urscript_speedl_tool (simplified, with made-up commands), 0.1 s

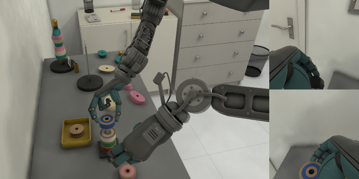R -93 554 608, 5 76 -64, -100 0 -7, 47, tips 15 14 124, 24 76 125, 6 76 125, -10 42 56. L -36 464 397, -50 81 32, 54 1 84, 24, tips 15 -26 124, 23 -65 125, 6 -67 125, -11 -43 56. Base. Camera 702, 0 58 81, 100 0 0

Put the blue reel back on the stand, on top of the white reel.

right: speedl(in_tool([-0.011, 0.002, 0.013, 0.00, 0.00, 0.00]), a=5)
right: rq_move(169)
right: set_thumb([0.000, 0.000, 0.000])
right: set_index([0.000, 0.000, 0.000])
right: set_middle([0.000, 0.000, 0.000])
right: set_ring([0.000, 0.000, 0.000])
left: speedl(in_tool([0.000, 0.000, 0.000, 0.00, 0.00, 0.00]), a=5)
left: rq_move(230)
left: set_thumb([0.000, 0.000, 0.000])
left: set_index([0.000, 0.000, 0.000])
left: set_middle([0.000, 0.000, 0.000])
left: set_ring([0.000, 0.000, 0.000])
set_base([0.000, 0.000, 0.00])
